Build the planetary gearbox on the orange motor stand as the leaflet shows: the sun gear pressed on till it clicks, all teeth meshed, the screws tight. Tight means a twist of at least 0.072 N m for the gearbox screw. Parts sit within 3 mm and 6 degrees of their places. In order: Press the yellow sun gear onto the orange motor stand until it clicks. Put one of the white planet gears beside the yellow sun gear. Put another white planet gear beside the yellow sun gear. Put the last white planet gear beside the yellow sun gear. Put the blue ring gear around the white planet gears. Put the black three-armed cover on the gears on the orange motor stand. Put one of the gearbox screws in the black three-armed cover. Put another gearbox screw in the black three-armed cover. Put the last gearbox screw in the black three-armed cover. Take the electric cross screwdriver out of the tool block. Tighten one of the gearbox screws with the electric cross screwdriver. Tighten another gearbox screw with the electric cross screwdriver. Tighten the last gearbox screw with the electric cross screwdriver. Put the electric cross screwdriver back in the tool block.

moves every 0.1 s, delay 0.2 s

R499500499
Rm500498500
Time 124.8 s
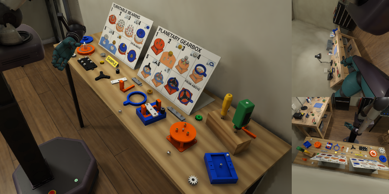C540 R422614453550483415426541447096t515488623i521606624m504606625r487607622l472604602e412528520

Ri498500500m500481499r500489501l500498501
Ri496500500m500456485r500458494l502476507
Ri495500500m502445462r502437467l506446496
Rm502459456r503450448l507439468
Ri498500500m502483469l505462455
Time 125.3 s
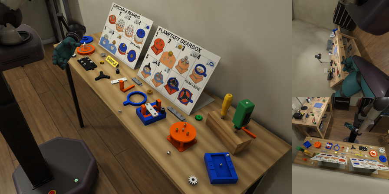C540 R422614453550482415426541447086t515488623i518605624m504572617r487577620l473589608e412528520

Rl501489465
Rm500499494l500500486
Rt500501500i500499500m500500496r500500495l500501494
R500501502502501500500t500512501i500489501
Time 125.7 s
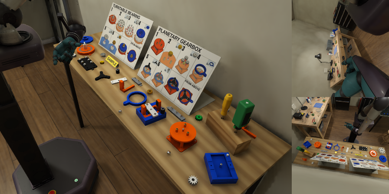C540 R422614453550483415426541447072t515488623i515605624m506544578r490540571l478538564e412528520

R501502508506502501500t500514501i500488501
R501504517512504502500t500515501i500485501
R502506526517505502500t500513500i500486500
R502508533522507503500t500513500i500487500
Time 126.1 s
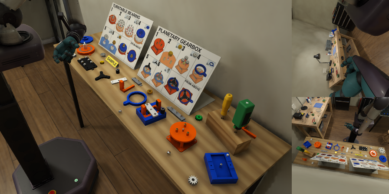C540 R422614455549485414425542450054t515500624i516594625m506544575r490540566l478539560e411527520

R503508536524508503500t500513500i500488500
R503509537525508504500t500501500i500498500
R503509537525508504500t500510499i500489499m500500498r500501498l500500498
R503509537525508504500t500502500i500496500m500500499r500501500l501500500
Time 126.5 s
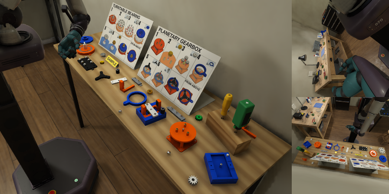C540 R422618465543507410420550466030t515515624i516577625m506544575r490540566l478539560e406519514

R504509537525508503500t500503500
R504509536525508503500t500505499i500495499
R504509535525508504500t501519496i502481495m500500498r500500497l500500498
R503509535525508504500t500506499i500495499m500500501r500500499l500500499
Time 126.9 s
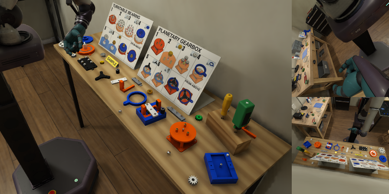C540 R423622477534533412416553487025t515519624i516573625m506544573r490541566l479539560e401514507

R503509535525508504500t500495501i499507501r500499500
R503510535525508503500i498513503r500500502l500500501
R503510535526508503500
R503510534526509503500
